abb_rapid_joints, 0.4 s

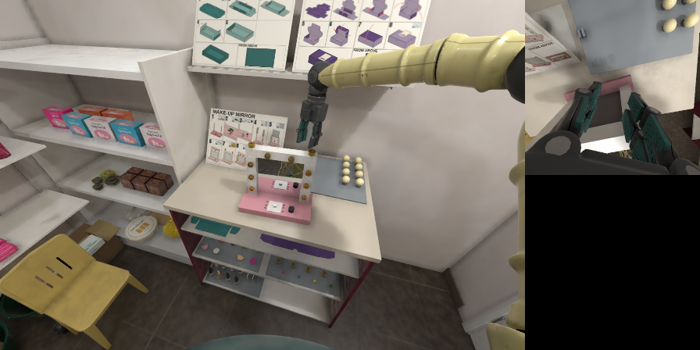R joints 124 25 49 79 131 75 81, 858 -135 276, -6 6 -100, -70 -72 -1, 44. Torso joints 677. Base. Camera 135 4 677, 78 4 -63, 5 -100 0
MoveAbsJ [123.9,24.8,48.9,79.3,131.0,74.8,80.9], vmax, fine, tool0;
g_MoveTo 44.3;
Set_torso [677.3];
Set_base [0.0,0.0,0.0];

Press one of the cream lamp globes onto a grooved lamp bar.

MoveAbsJ [119.0,29.3,48.0,76.4,128.6,74.9,68.8], vmax, fine, tool0;
Set_base [0.1,0.0,0.0];
